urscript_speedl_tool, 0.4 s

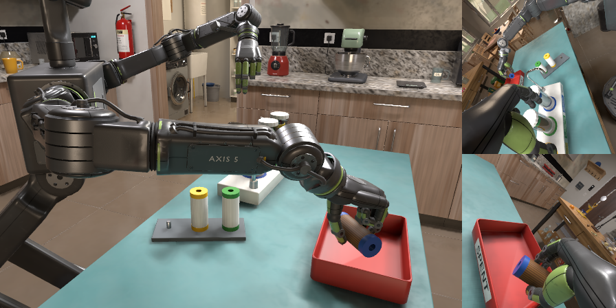R 221 342 522, 18 98 6, 93 -18 32, 30, tips 16 22 124, 24 67 125, 5 66 124, -10 43 56, -22 41 51. L 34 175 1047, 0 100 -1, 4 1 100, 74, tips 16 -3 124, 24 -91 126, 6 -91 125, -10 -40 66, -22 -39 60. Base. Camera 432, 0 35 94, 100 -1 0

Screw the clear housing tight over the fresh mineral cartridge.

speedl(in_tool([0.001, 0.001, 0.000, 0.00, 0.00, 0.00]), a=5) # right
rq_move(216) # right
set_thumb([0.000, 0.000, 0.000]) # right
set_index([0.000, 0.000, 0.000]) # right
set_middle([0.000, 0.001, 0.002]) # right
set_ring([0.000, 0.000, 0.000]) # right
set_little([0.000, 0.000, 0.000]) # right
speedl(in_tool([-0.001, 0.002, 0.001, 0.00, 0.00, 0.00]), a=5) # left
rq_move(59) # left
set_thumb([0.000, 0.000, 0.000]) # left
set_index([0.000, 0.000, 0.000]) # left
set_middle([0.000, 0.000, 0.000]) # left
set_ring([0.000, 0.000, 0.000]) # left
set_little([0.000, 0.000, 0.000]) # left
set_base([0.001, -0.001, 0.008])
